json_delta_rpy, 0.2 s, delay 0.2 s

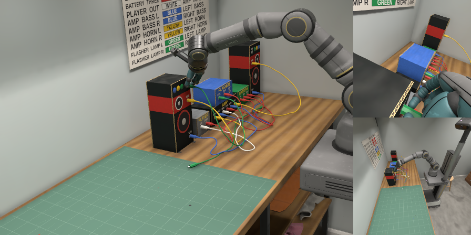R 645 -19 222, 48 8 -87, 1 -100 -9, 3, tips 14 28 90, 15 50 93, 5 37 53. Base. Camera -141 1214 664, 53 -77 -35, -84 -54 -7

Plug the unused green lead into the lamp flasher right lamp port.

{"arm": {"position": {"x": -16.5, "y": -1.3, "z": 19.0}, "rotation": {"roll": -0.1, "pitch": 0.0, "yaw": 3.5}, "grip": 0.10, "thumb": {"thumb_x": 0.9, "thumb_y": -0.3, "thumb_z": -0.1}, "index": {"index_x": 0.0, "index_y": 1.2, "index_z": -1.0}, "middle": {"middle_x": 0.0, "middle_y": -1.0, "middle_z": 5.1}}}
